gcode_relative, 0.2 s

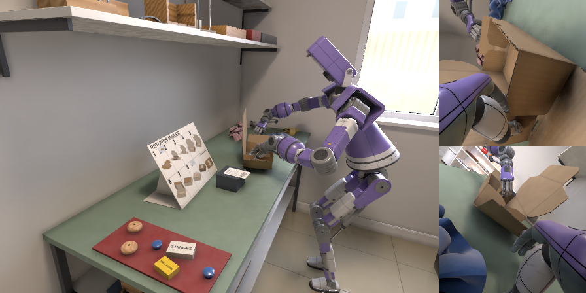R 523 -360 841, 24 28 -93, 21 92 33, 73, tips 15 3 124, 21 90 125, 4 93 125, -13 93 122. L 526 98 847, 66 5 -75, -7 100 0, 0, tips 16 -41 123, 21 -53 126, 5 -52 125, -12 -53 120. Base. Camera 431 1452 1410, 20 -92 -34, -98 -22 2

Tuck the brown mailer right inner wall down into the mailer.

T1 G91 G1 X-1.8 Y27.7 Z-9.8 A1.7 B-0.6 C0.1 S69.9
T1 M100 (thumb) 0.0 2.1 0.0
T1 M100 (index) 0.0 -0.1 0.1
T1 M100 (middle) 0.0 -0.3 -0.1
T2 G91 G1 X0.0 Y0.0 Z0.0 A0.0 B0.0 C0.0 S0.4
